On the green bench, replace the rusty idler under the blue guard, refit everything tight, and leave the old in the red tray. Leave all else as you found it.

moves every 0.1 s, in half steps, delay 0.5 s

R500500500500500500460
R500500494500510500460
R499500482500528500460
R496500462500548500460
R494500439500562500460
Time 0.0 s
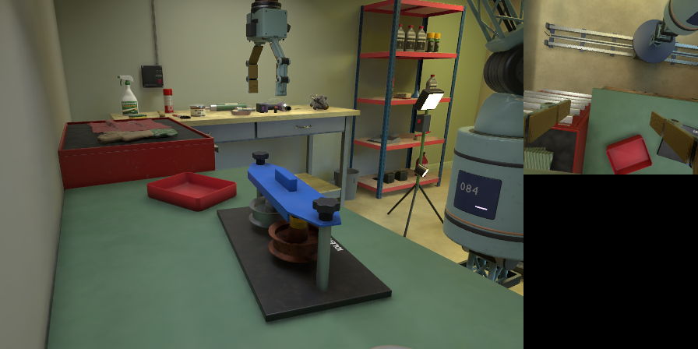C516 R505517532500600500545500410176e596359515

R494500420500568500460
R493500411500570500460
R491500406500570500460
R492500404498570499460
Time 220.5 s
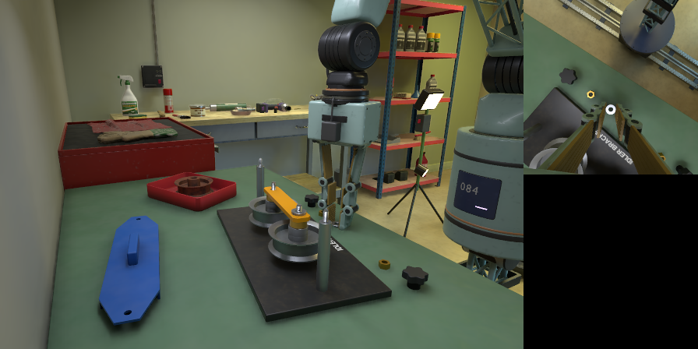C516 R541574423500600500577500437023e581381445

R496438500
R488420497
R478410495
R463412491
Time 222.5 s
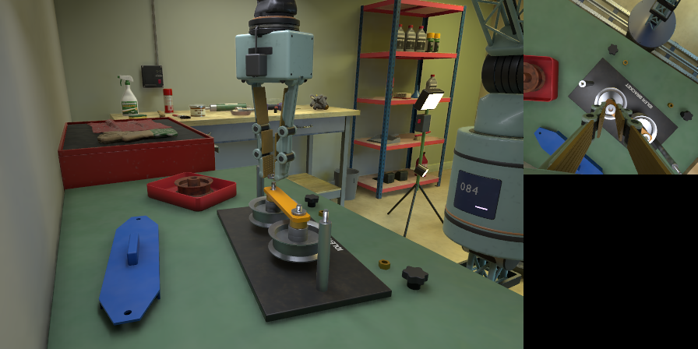C516 R506545415500600500577500437023e582377452

R500516500
R500520500
R500520500
R500516500
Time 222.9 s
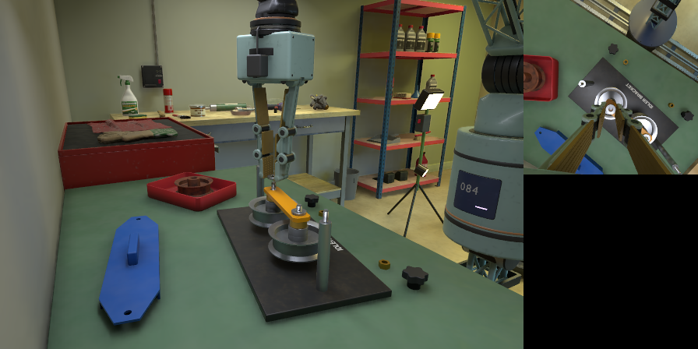C516 R506545415500600500577500437023e582377452

R500508500
R500504500
hold
hold
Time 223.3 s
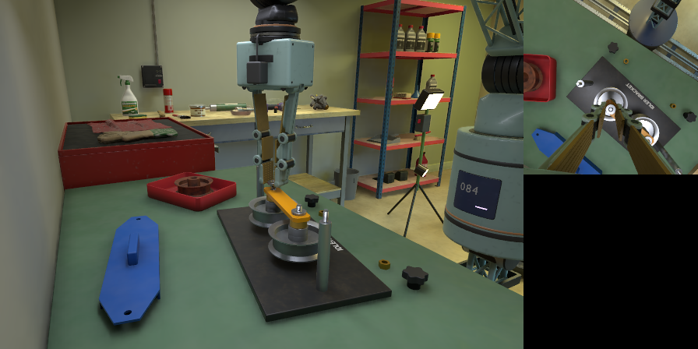C516 R506548415500600500577500437023e580379451

R500502500500500500511
hold
hold
hold
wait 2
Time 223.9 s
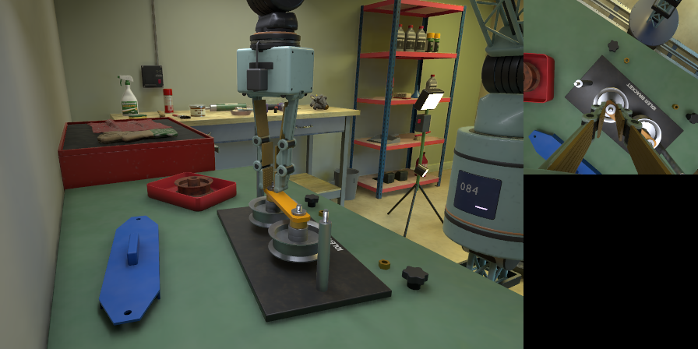C516 R506550415500600500577500437023e579380450

R500496500
R502484501
R505470504500494500494
R511458509500482500500
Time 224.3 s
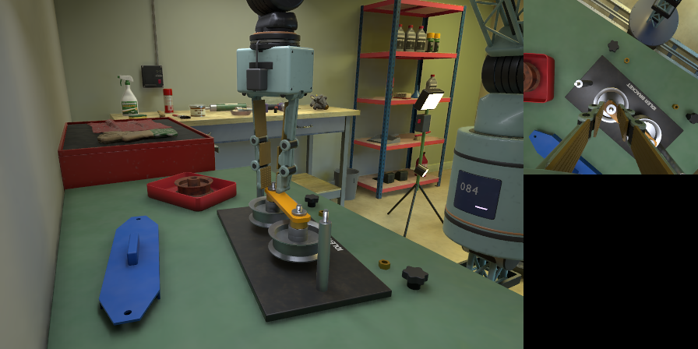C516 R506550415500600500577500437034e579380450

R528464522500466500500
R549476538500452500500
R566494551500444500500
R572508555501442498500
R573524558501442498500
